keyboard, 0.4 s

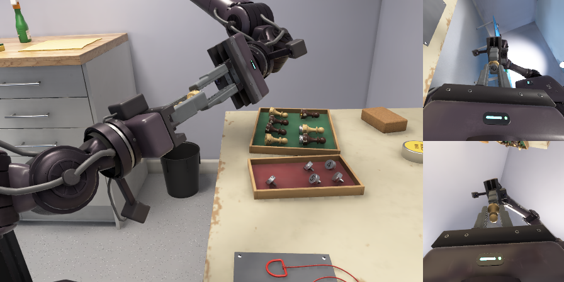R -38 156 460, 63 -12 77, -72 29 63, 26. L -20 153 485, -61 14 -78, -42 -90 16, 19. Camera 350, -2 43 90, 100 5 0

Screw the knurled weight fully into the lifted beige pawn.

R> s1 i31 q8 j39 x26 L> k31 e7 l39 x6
